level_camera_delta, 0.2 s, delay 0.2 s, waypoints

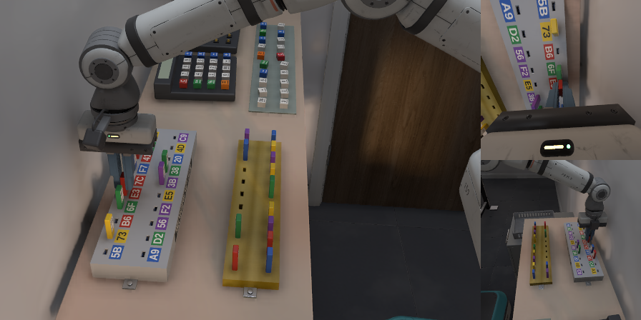R -174 609 719, 0 100 0, -100 0 6, 7. Camera 636, 2 62 79, 100 -3 0

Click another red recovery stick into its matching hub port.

R501496500500500500507
